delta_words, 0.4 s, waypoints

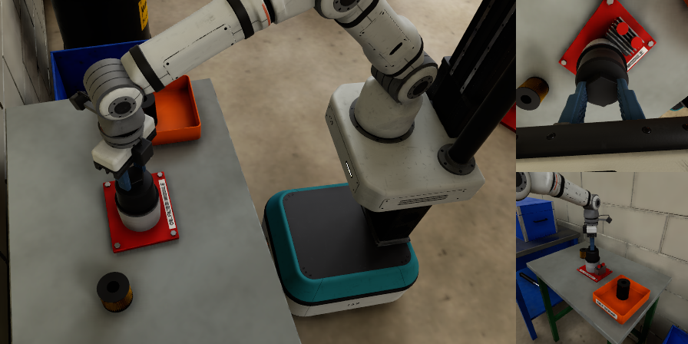R -160 748 495, 0 100 1, 46 -1 89, 35. Camera 906, 8 82 57, 100 -10 0

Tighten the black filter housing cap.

R right 1 up 1 cw 19 close 35
